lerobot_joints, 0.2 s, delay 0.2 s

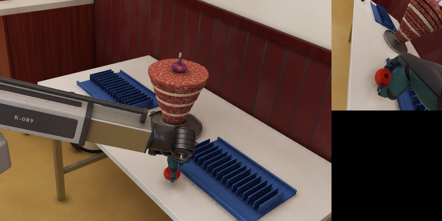R joints 55 77 144 38 -76 -94, 486 -433 49, 0 -1 -100, 87 49 0, 48, tips 16 16 122, 24 81 123, 6 78 123, -8 28 65, -17 31 56. Torso joints 632. Base. Camera -418 -869 886, 76 40 -52, 51 -86 7
{"j1.pos": 55.1, "j2.pos": 76.8, "j3.pos": 143.7, "j4.pos": 37.8, "j5.pos": -75.7, "j6.pos": -93.6, "grip.pos": 52, "thumb_x.pos": 15.7, "thumb_y.pos": 16.1, "thumb_z.pos": 122.0, "index_x.pos": 23.6, "index_y.pos": 81.2, "index_z.pos": 123.4, "middle_x.pos": 6.4, "middle_y.pos": 78.0, "middle_z.pos": 123.4, "ring_x.pos": -7.7, "ring_y.pos": 27.8, "ring_z.pos": 64.7, "little_x.pos": -16.9, "little_y.pos": 30.9, "little_z.pos": 56.4, "t1.pos": 632.1, "forward.pos": 0.0, "left.pos": 0.0, "turn_left.pos": 0.0}

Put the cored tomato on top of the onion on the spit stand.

{"j1.pos": 51.7, "j2.pos": 84.5, "j3.pos": 133.7, "j4.pos": 36.1, "j5.pos": -79.2, "j6.pos": -85.0, "grip.pos": 36, "thumb_x.pos": 16.0, "thumb_y.pos": 30.5, "thumb_z.pos": 119.4, "index_x.pos": 23.5, "index_y.pos": 79.2, "index_z.pos": 123.5, "middle_x.pos": 6.2, "middle_y.pos": 64.7, "middle_z.pos": 120.2, "ring_x.pos": -8.2, "ring_y.pos": 28.3, "ring_z.pos": 63.1, "little_x.pos": -16.4, "little_y.pos": 30.7, "little_z.pos": 57.3, "t1.pos": 632.1, "forward.pos": 0.0, "left.pos": 0.1, "turn_left.pos": 0.0}
